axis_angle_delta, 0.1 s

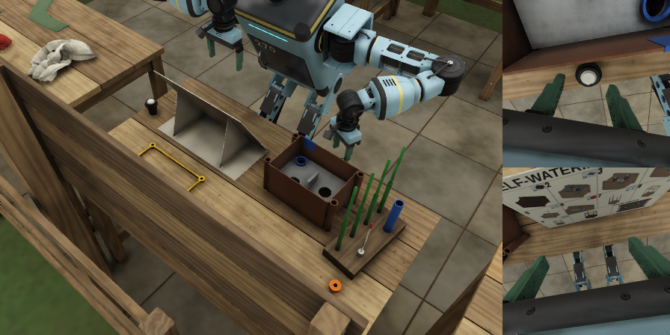R 364 -27 360, 0 0 -100, 0 -100 0, 110. L 276 410 139, -3 3 -100, -43 -90 -1, 58. Base. Camera 1226 792 1195, -50 -41 -76, -63 77 0

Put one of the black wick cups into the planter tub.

right position: 0.0 0.0 0.0
left position: 0.1 0.0 -1.6; rotation: -0.94 -0.26 0.24 0.3
base: 0.0 0.0 0.0
